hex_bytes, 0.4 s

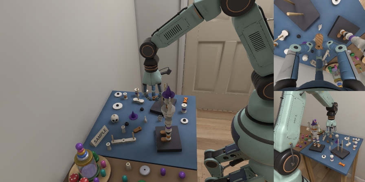R 31 590 751, 2 100 -7, -12 -7 -99, 17, tips 0 -19 147, 15 8 147, -12 6 147. Base. Camera 1549, -5 59 81, 100 8 0

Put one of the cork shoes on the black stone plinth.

84F5D670A7EC7C7B88FD4800800800800800800800800800800800800
